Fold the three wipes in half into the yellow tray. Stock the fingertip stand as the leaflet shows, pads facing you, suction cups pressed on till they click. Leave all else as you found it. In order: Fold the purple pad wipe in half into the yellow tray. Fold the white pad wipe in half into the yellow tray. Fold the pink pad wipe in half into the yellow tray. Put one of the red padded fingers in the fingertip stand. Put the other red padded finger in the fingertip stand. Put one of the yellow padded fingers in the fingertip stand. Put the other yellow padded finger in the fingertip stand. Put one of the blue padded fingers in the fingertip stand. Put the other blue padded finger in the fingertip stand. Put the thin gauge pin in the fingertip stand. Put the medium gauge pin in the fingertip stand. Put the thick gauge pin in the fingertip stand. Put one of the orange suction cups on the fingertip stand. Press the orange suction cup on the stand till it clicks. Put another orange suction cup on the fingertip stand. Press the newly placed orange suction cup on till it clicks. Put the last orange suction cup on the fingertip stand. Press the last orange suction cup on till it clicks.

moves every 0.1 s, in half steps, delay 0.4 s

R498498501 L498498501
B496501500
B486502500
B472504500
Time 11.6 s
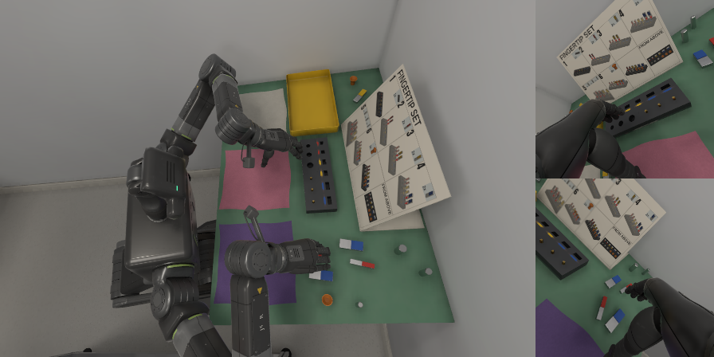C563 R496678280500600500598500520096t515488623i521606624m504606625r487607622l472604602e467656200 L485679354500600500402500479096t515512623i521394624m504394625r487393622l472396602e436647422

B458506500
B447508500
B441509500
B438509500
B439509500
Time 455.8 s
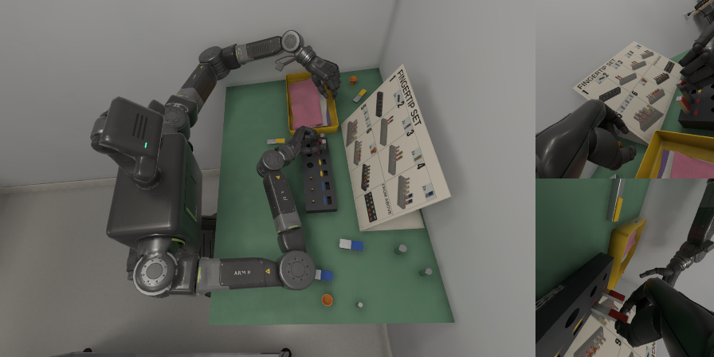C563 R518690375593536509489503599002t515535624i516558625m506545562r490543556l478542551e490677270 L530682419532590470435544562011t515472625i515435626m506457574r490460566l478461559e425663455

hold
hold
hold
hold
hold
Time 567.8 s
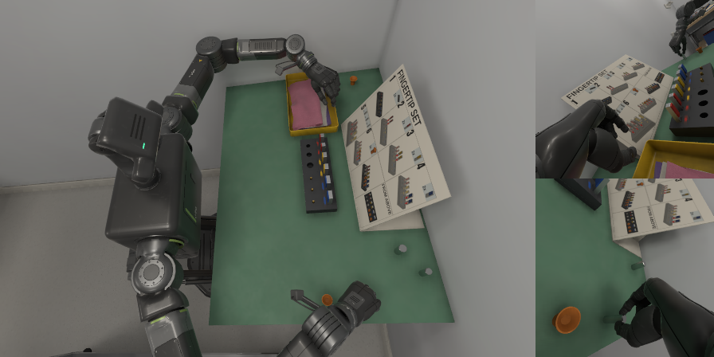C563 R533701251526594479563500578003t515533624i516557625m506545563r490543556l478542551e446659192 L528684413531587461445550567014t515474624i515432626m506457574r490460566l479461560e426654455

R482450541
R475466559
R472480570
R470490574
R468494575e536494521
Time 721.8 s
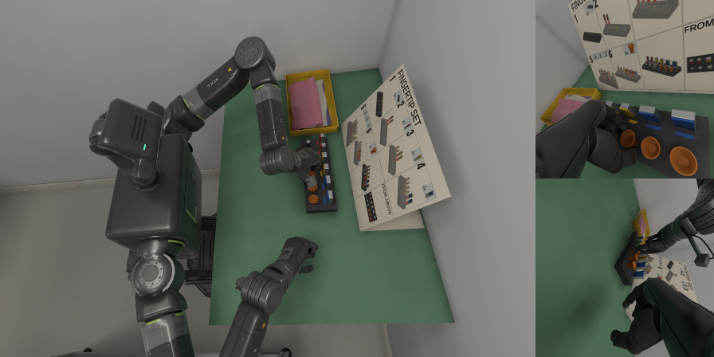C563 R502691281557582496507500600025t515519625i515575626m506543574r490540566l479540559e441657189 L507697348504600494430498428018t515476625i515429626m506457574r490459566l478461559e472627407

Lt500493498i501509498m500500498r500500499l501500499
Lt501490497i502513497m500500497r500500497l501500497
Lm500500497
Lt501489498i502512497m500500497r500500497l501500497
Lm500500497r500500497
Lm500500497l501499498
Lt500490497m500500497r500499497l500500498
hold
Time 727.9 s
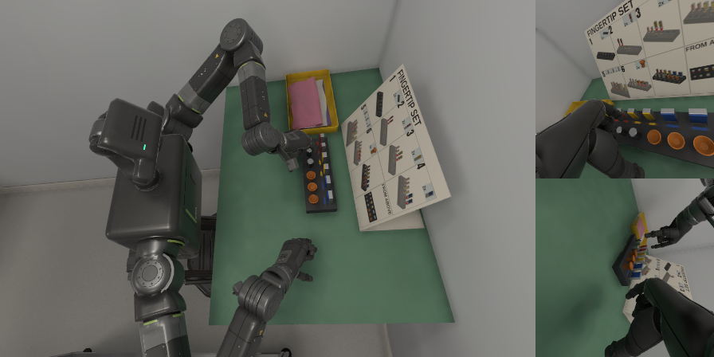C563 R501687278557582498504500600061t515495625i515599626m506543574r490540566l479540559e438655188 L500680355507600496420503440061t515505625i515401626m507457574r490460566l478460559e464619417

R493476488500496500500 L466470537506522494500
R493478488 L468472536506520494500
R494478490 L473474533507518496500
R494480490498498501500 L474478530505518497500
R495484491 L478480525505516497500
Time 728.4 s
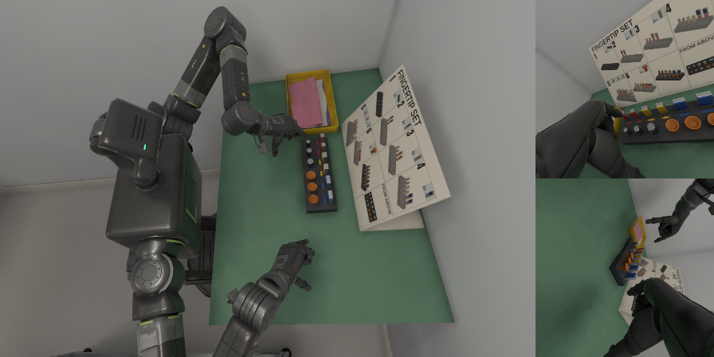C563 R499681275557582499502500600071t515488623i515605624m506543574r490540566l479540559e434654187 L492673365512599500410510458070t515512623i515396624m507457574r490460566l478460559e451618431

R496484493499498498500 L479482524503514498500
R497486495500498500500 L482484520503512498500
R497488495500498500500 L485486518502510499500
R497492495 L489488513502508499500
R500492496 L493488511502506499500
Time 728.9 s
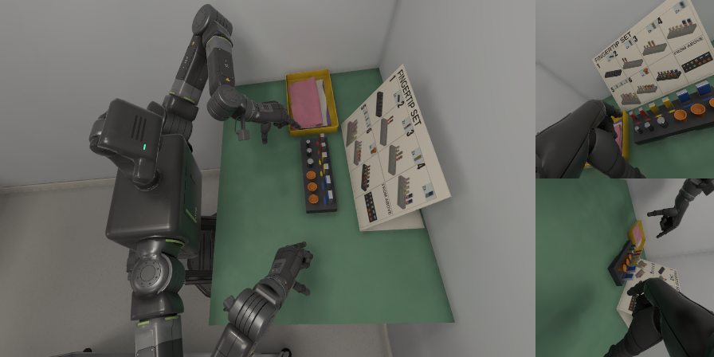C563 R498676272557582500499500600071t515488623i515605624m506543574r490540566l479540559e431653186 L486667372516599502405516474071t515512623i515396624m507457574r490460566l478460559e437621442

L495492508502504499500
hold
hold
hold
hold
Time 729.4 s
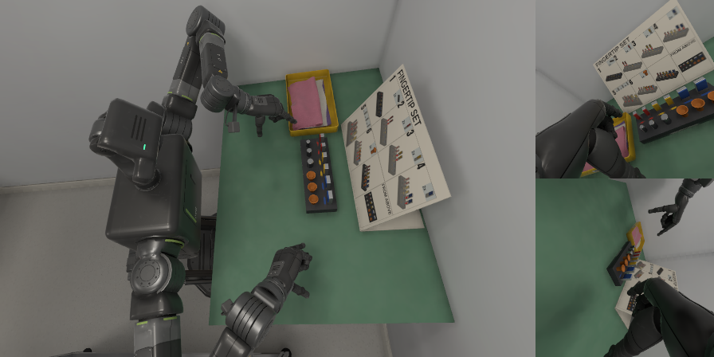C563 R497674271557582501498500600071t515488623i515605624m506543574r490540566l479540559e430653186 L483664375517599503404517480071t515512623i515396624m507457574r490460566l478460559e432623446

R498498501
hold
hold
hold
hold
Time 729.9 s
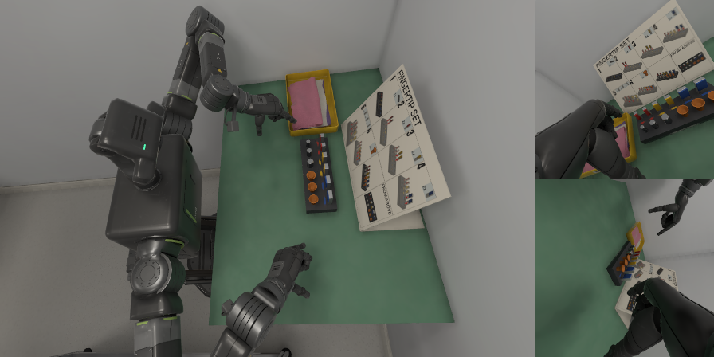C563 R497674271557582501498500600071t515488623i515605624m506543574r490540566l479540559e430653186 L483664376517599503403517480071t515512623i515396624m507457574r490460566l478460559e432623447

hold
hold
hold
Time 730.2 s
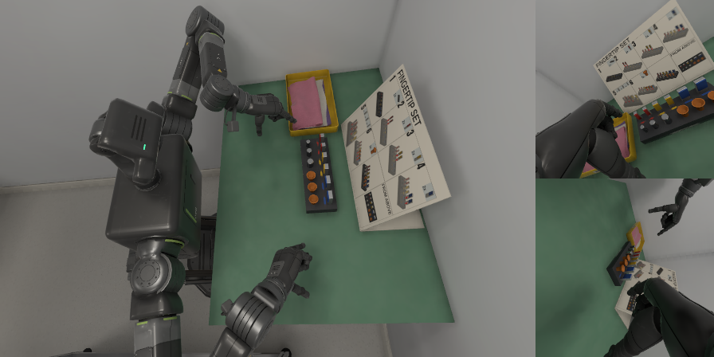C563 R497674271557582501498500600071t515488623i515605624m506543574r490540566l479540559e430653186 L483664376517599503403517480071t515512623i515396624m507457574r490460566l478460559e432623447

hold
hold
hold
hold
hold
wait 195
done
